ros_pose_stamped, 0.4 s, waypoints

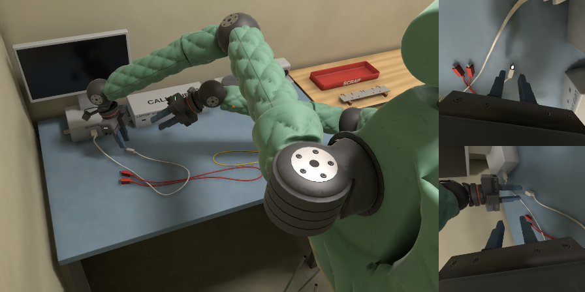R 738 329 167, 25 80 -55, -4 -56 -83, 34. L 810 438 54, -16 -22 -96, 81 -58 0, 28. Base. Camera -269 584 1042, 65 -32 -69, -39 -92 5
right_pose: {position: {x: 0.7375, y: 0.3291, z: 0.1675}, orientation: {x: -0.876, y: 0.078, z: -0.102, w: 0.464}}
right_gripper: {position: 0.0338}
left_pose: {position: {x: 0.8102, y: 0.4380, z: 0.0545}, orientation: {x: 0.881, y: 0.454, z: -0.122, w: 0.062}}
left_gripper: {position: 0.0279}
base: {forward: 0.0000, left: 0.0000, turn_left: 0.000}

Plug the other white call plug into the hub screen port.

right_pose: {position: {x: 0.7380, y: 0.3297, z: 0.1669}, orientation: {x: -0.877, y: 0.078, z: -0.102, w: 0.464}}
left_pose: {position: {x: 0.8093, y: 0.4373, z: 0.0182}, orientation: {x: 0.879, y: 0.457, z: -0.120, w: 0.065}}
base: {forward: -0.0001, left: 0.0000, turn_left: 0.000}
